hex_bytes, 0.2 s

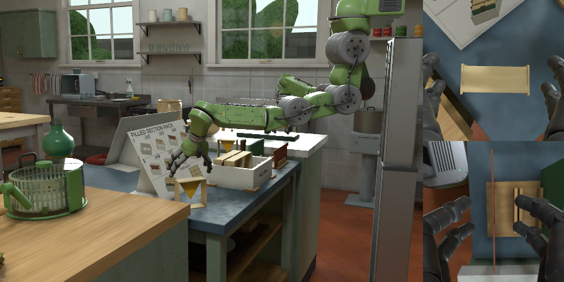R 348 332 2062, -15 94 -30, -90 0 44, 50, tips 18 -33 147, 18 33 147, -18 33 147, -18 -33 147. L -81 373 1452, -21 84 50, 92 0 39, 125, tips 18 71 147, 18 -71 146, -18 -71 147, -18 71 146. Base. Camera 520, 0 18 98, 100 0 0

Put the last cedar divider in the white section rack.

79E7FB8F68008008009BA800800800800800800800800800800800800800800800800800800013800800800800800800800800800800800800800800800
